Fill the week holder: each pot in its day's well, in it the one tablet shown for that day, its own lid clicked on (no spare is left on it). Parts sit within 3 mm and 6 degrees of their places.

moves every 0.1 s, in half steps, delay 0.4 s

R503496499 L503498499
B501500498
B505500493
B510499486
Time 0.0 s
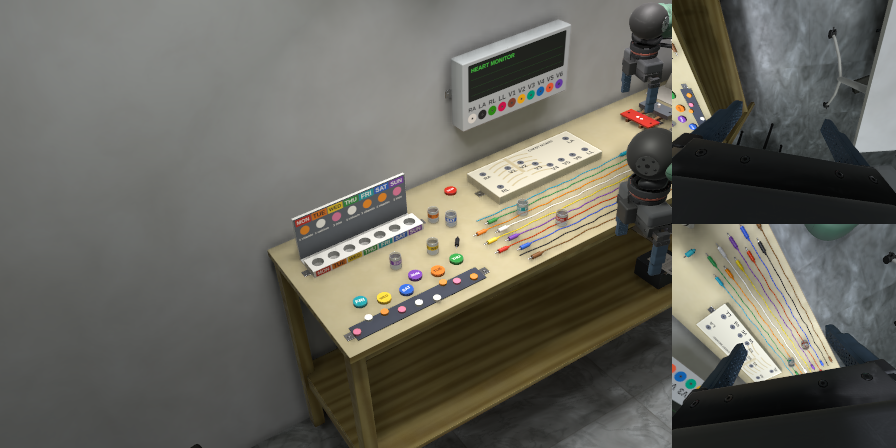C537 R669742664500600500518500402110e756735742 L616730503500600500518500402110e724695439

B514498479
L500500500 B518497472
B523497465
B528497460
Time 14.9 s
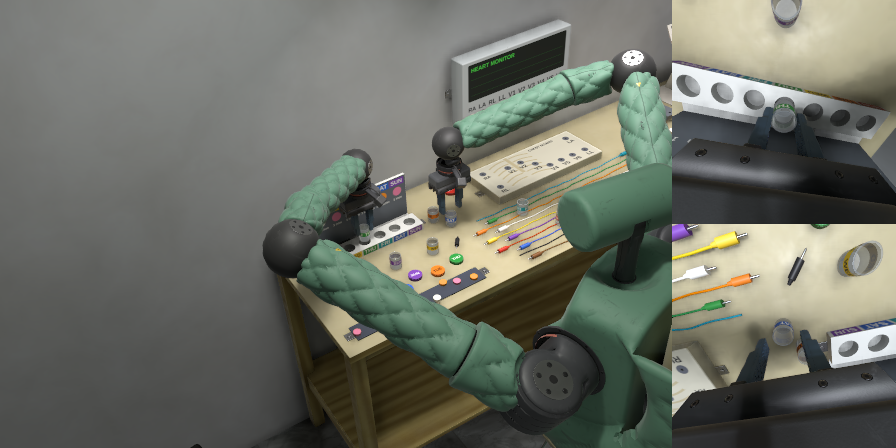C537 R545808653500600500412500453045e667722667 L483807636500600500412500453031e454720516

R500504496 L501512498500500500511
hold
hold
R501498498500500500495
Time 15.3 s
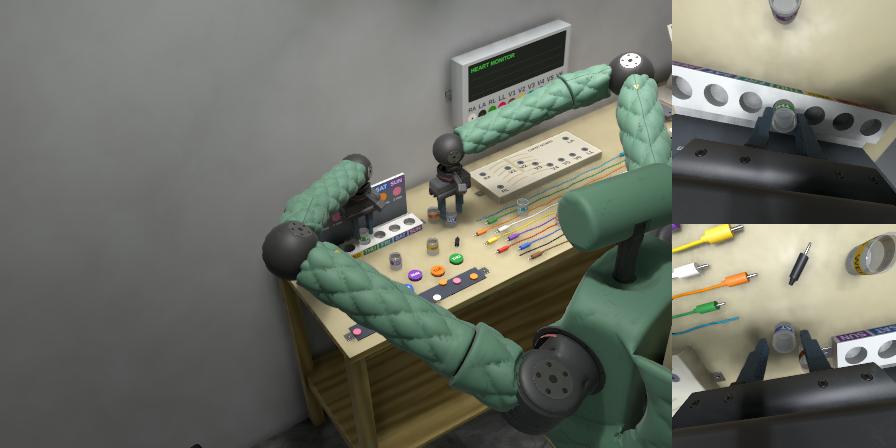C537 R545814653500600500412500453045e666724668 L482812636500600500412500453031e453722517

R501496498
R501484498e489496500
R499466497e491488496 L502496496
R489440495e485480494 L502480496
R477424493e475474492 L500460496
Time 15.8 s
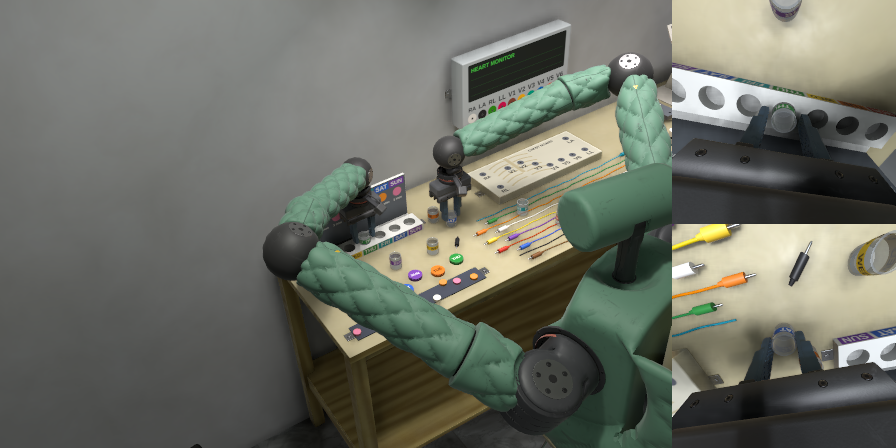C537 R546815653500600500412500453031e666725668 L482813636500600500412500453042e453723517

R445434491e440470493 L491440490
R414460489 L482438482500500500503
R394480485 L457456463
R391494486 L437486442e473508450
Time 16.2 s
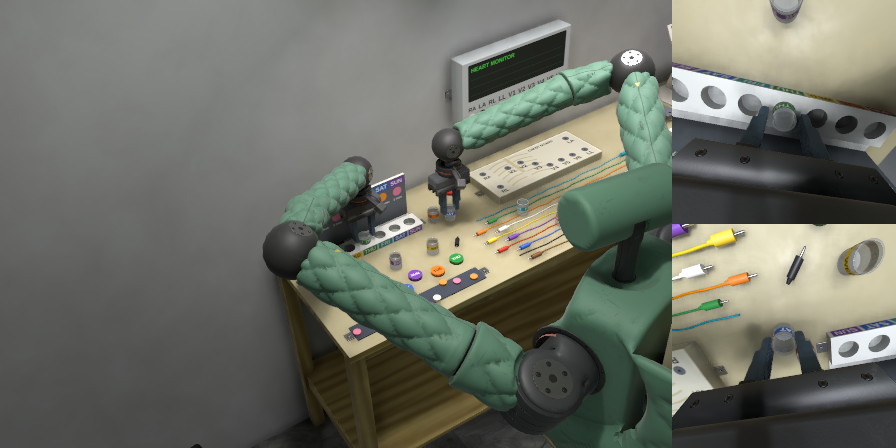C537 R544806653500600500412500453031e667722667 L482811636500600500412500453042e453722517

R399500487 L429504435e470512442
R410504487 L436502439e474514448
R425510489 L451500450
R442516489e422514494 L469498466
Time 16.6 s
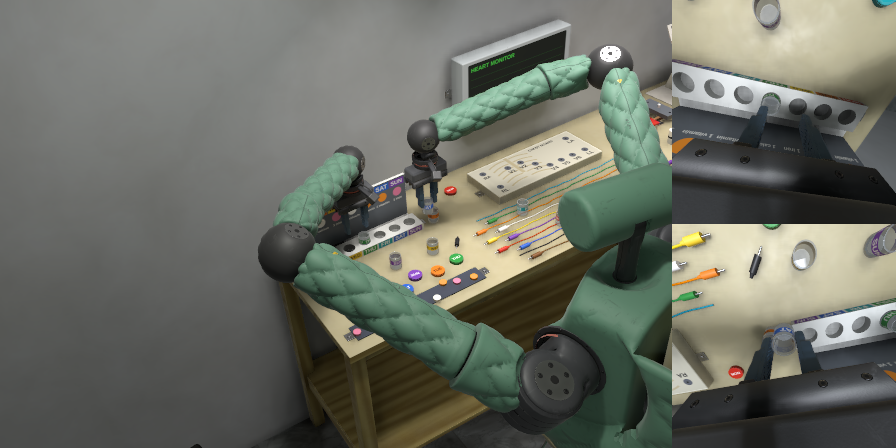C537 R526799650501600500412500453031e651716665 L476802630500600500412500453045e452718511

R464518494 L485498483
R482518497
R494518498
R498516499
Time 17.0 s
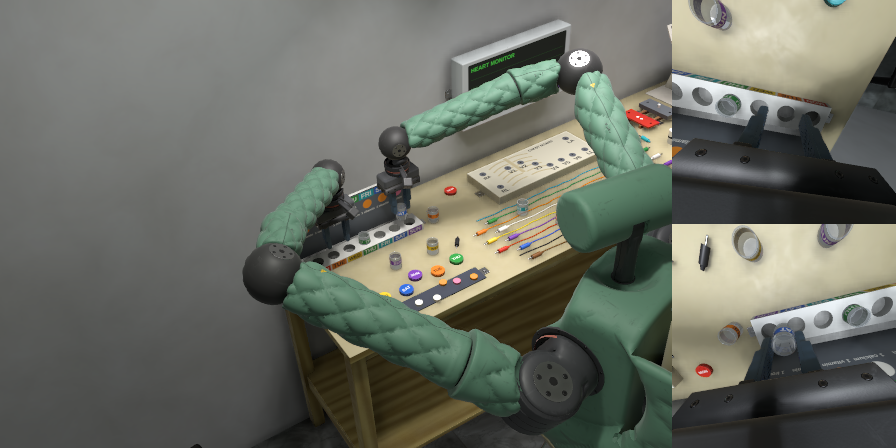C537 R507802648501600500412500453031e630716663 L464803619500600500412500453045e446719496

R501510498
hold
R503498499
hold
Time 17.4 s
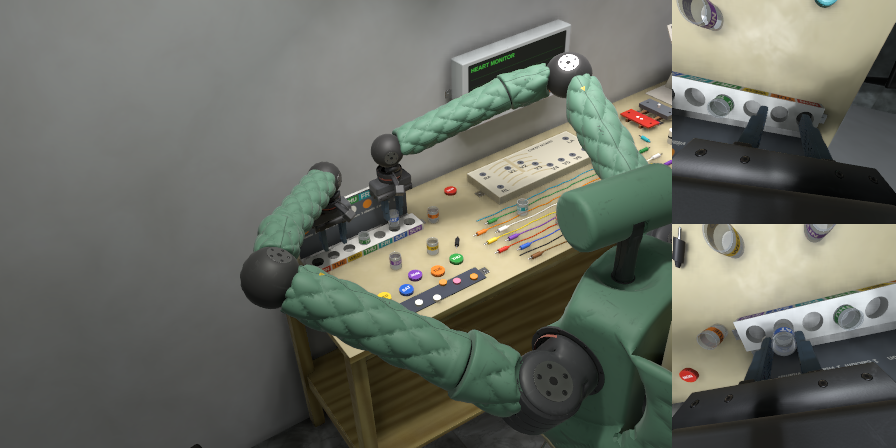C537 R504806648500600500412500453031e626717663 L463803618500600500412500453045e445719495

hold
hold
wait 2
R503496499
hold
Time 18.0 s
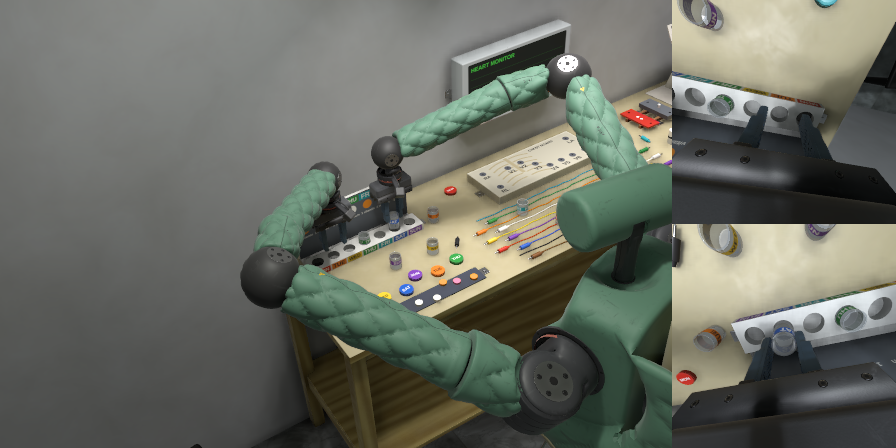C537 R504807648500600500412500453031e626718663 L463803618500600500412500453045e445719495

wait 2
R501504498
R501512498
R501522498
R501528498e479520504
R501522498e481516503
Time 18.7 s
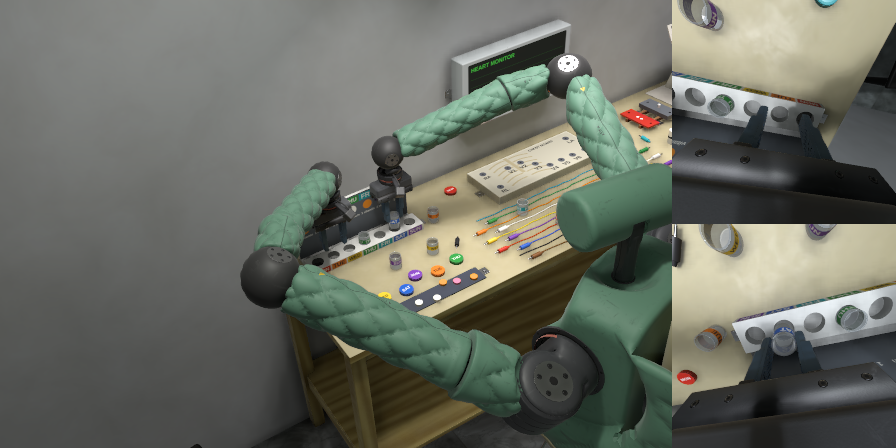C537 R504807648500600500412500453031e626718664 L463803618500600500412500453045e445719495

R501510498500500500511
R503502497
hold
R503498499
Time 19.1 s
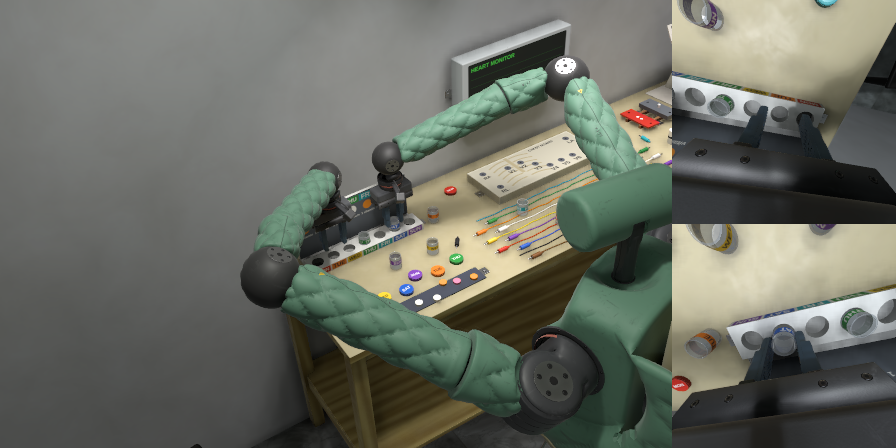C537 R504813648500600500412500453031e625720664 L463803618500600500412500453045e445719495

R500494500
R500476500
R505454498 L504498500
R520438498e515484495 L520498508
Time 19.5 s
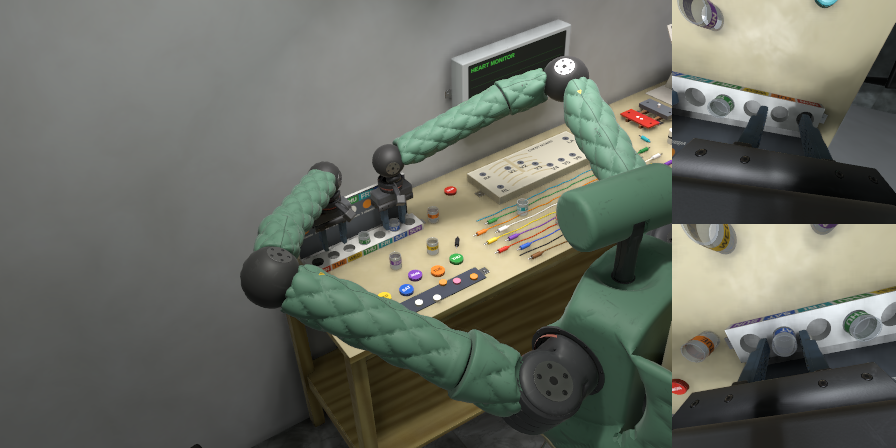C537 R505813648500600500412500453042e625720664 L463803618500600500412500453045e445719495

R541438495500500500503e533482498 L539498520
R571458495e559490504 L567498536
R599484495e582504512 L586500548
R614500495e594512512 L598502555
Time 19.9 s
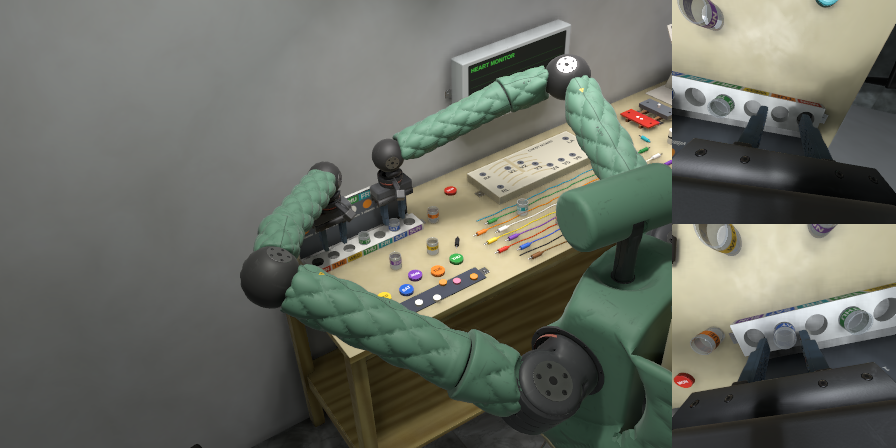C537 R505808648500600500412500453042e626719664 L463803618500600500412500453045e445719495

R614502495e595514511 L597500554
R613502492e600518508 L598500555
R612500490e599522506 L595500554
R610502491e599526501 L594500551
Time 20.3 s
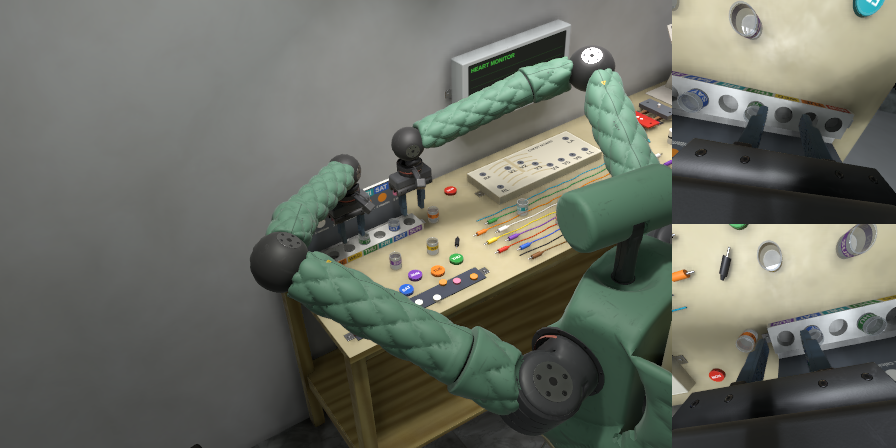C537 R521801647500600500412500453045e640715664 L477804626500600500412500453045e449718505

R611502491e602530498 L594502551
R610502491e605556502 L595502552
R610500491e610572501 L593500553
R613502492 L592502550
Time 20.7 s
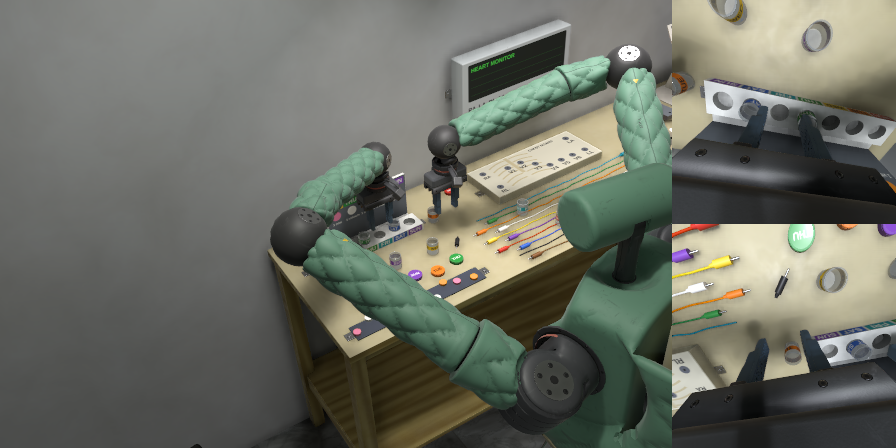C537 R545802646500600500412500453045e663717665 L497804638500600499412499452045e458716520

R613500492 L583502545e553516571
R611502491 L570504535e547516560
R611500491 L555504529e542516552
R612500490 L539506520
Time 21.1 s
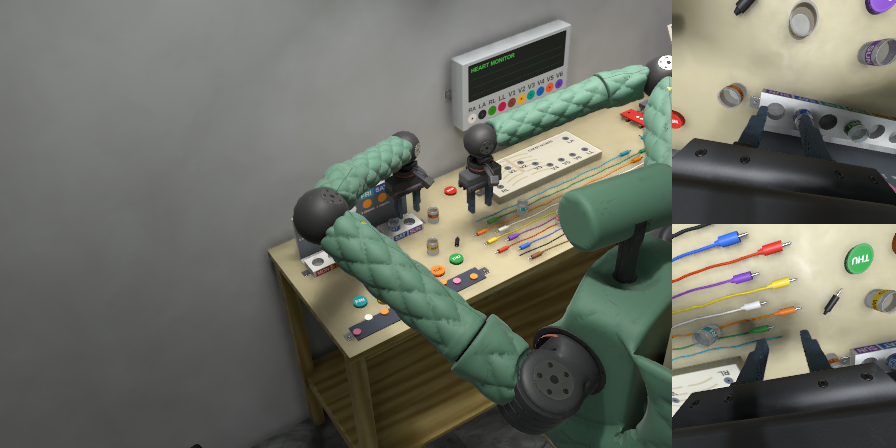C537 R568803645500600500412500453045e688727665 L517805650500600499412500453045e468716535

R608502490 L523506512
R604502493 L511508505
R595502494 L503506499
R583504493
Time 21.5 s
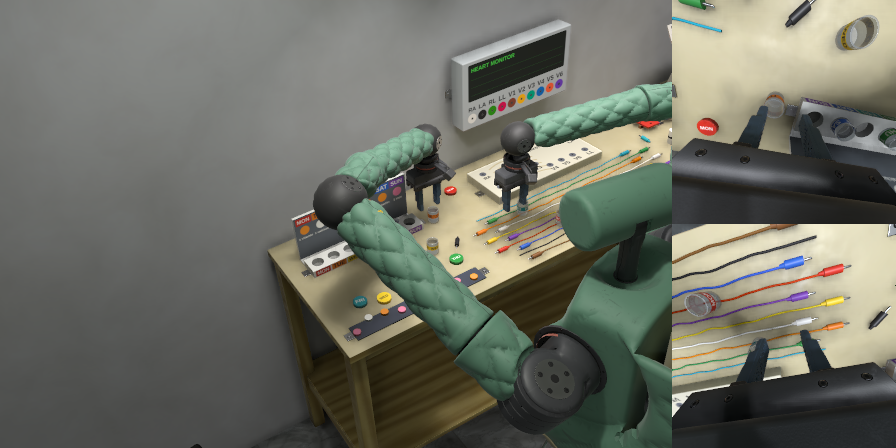C537 R591804644500600500412500453045e713741659 L531807658500600499412500453045e478717546

R567506495
R546508497
R529508497
R512506496
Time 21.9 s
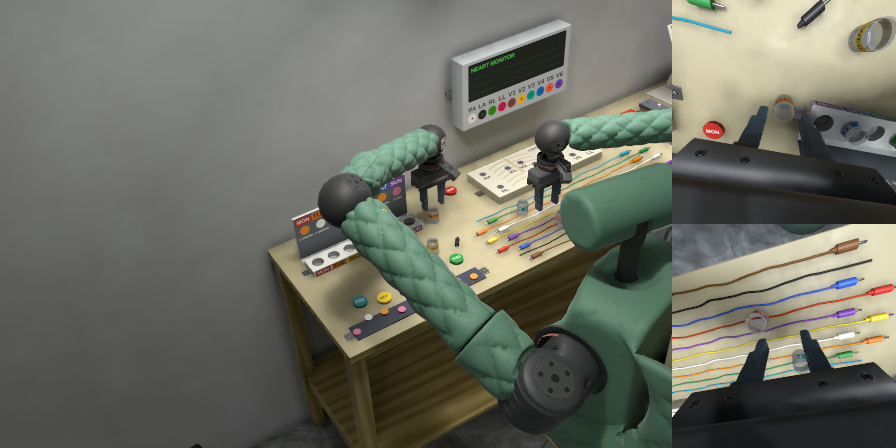C537 R612805643500600500412500453045e735761649 L533808659500600500412500453045e480718549

R503504497
hold
hold
hold
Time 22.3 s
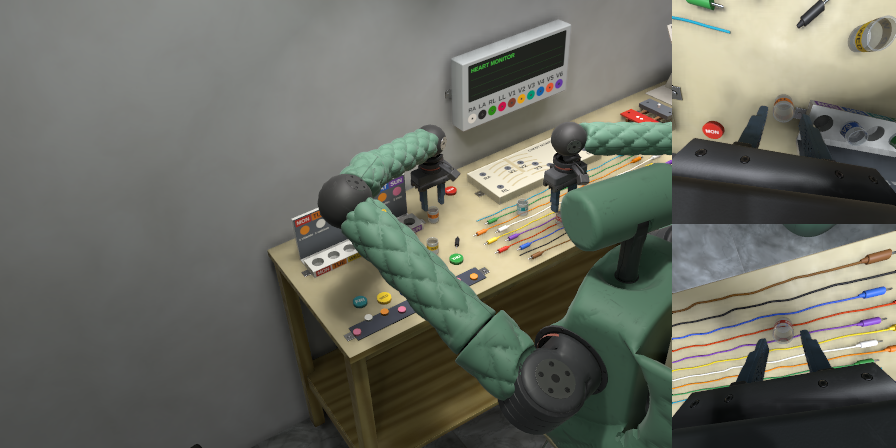C537 R621807642500600500412500453045e745773641 L533808659500600500412500453045e479719549

hold
R499498497
hold
R497496497
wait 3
L501510498
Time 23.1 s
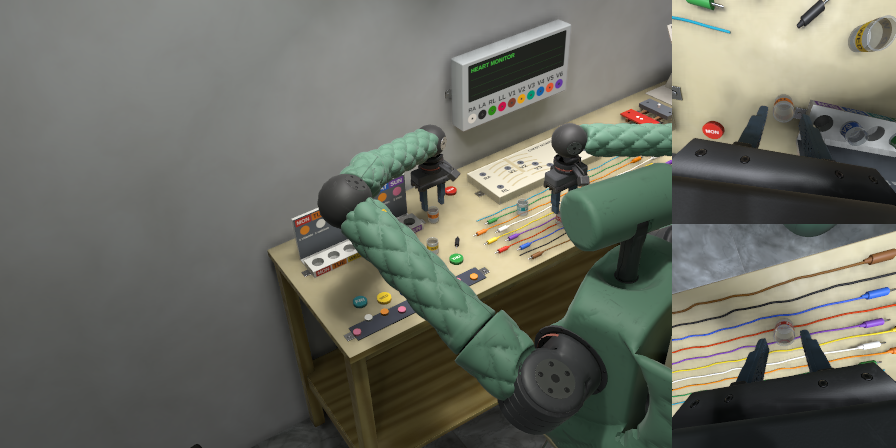C537 R621808642500600500412500453045e745773641 L533808659500600500412500453045e479719549

L500522500
L498530499
L499524497
L502514496
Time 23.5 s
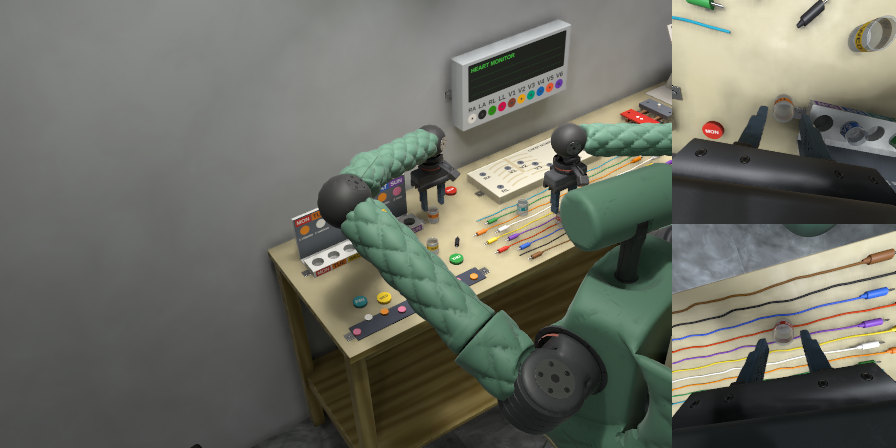C537 R621808642500600500412500453045e745773641 L533808659500600500412500453045e479719549

hold
hold
L499496497500500500483
hold
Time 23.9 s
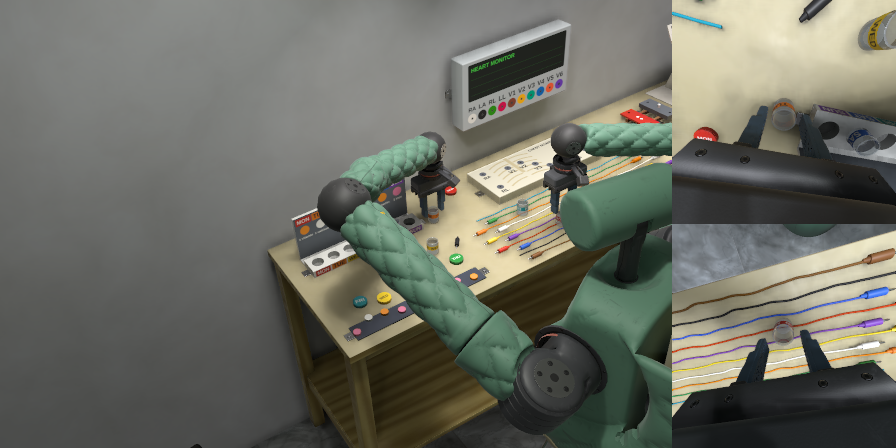C537 R621808642500600500412500453045e745773641 L533815659500600500412500453045e479722550

L499498497
hold
L499494497
L499482497e508500507
L495462496500500500495e508488501
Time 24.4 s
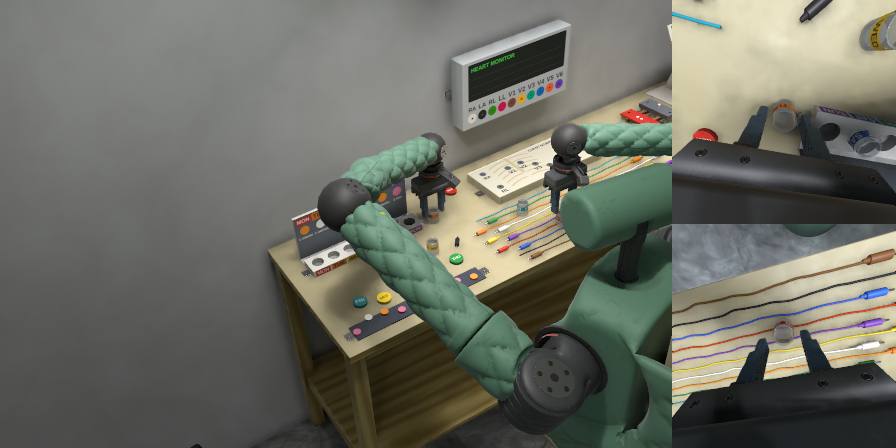C537 R621808642500600500412500453045e745773641 L533815659500600499412500453033e479722551

L481438488e497480486
L460426477e483478472
L433438464e466484456
L410462455e454498449
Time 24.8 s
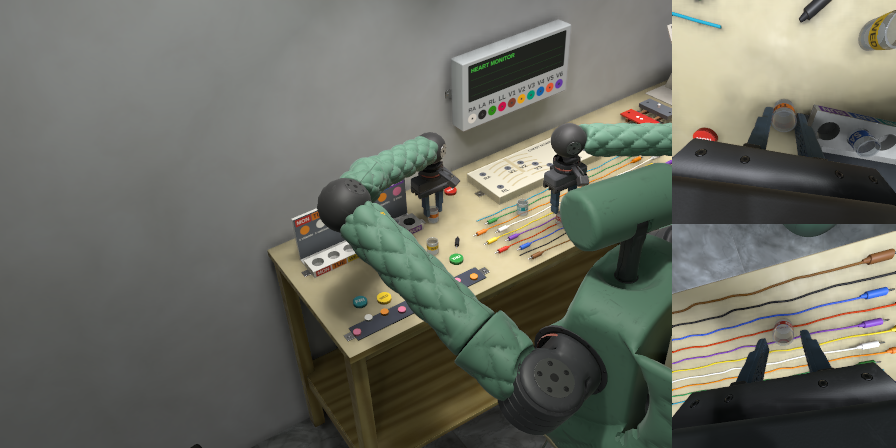C537 R621808642500600500412500453045e745773641 L533814659500600499412500453031e479722550

L399482450e449506445
L399494450e451510445
L400496448e453512446
L400496448e453514446
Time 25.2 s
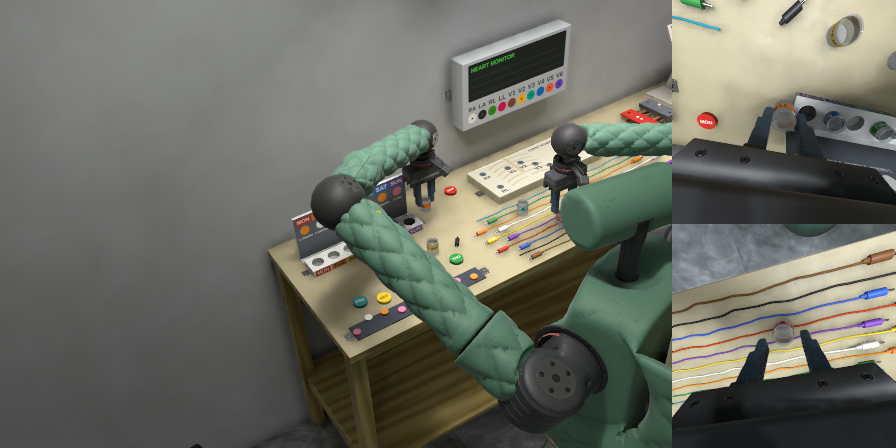C537 R621808642500600500412500453045e745773641 L523801654500600500412500453031e472715539

L398496448e455516445
L400498448e459516447
R501498498 L397498450e460518445
L401498451e463518448
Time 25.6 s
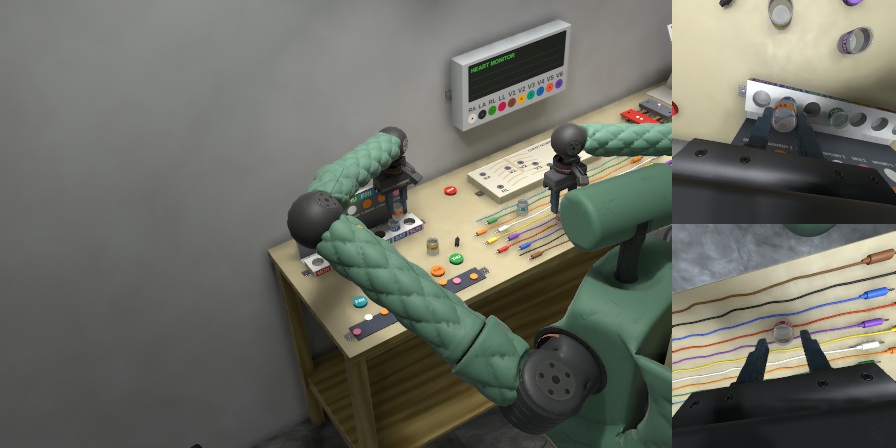C537 R621808642500600500412500453045e745773641 L505799646500600500412500453031e464715529

L405502453e468520452
L413506454e472522458
L427510462e477522467
L441514470e482522480
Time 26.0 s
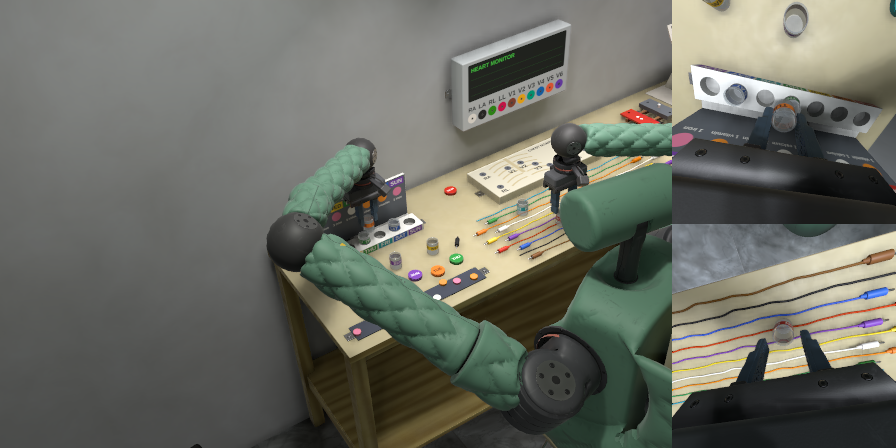C537 R621808642500600500412500453045e745773641 L484799635500600500412500453031e454717514

L463518480
L481518488
L493518495
L499514497
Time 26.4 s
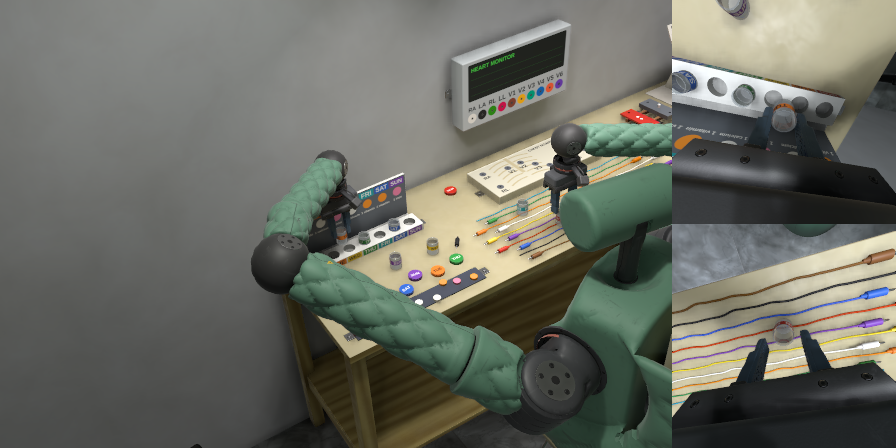C537 R621808642500600500412500453045e745774641 L466801626500600500412500453031e448720503

L501508498
L499502497
hold
hold
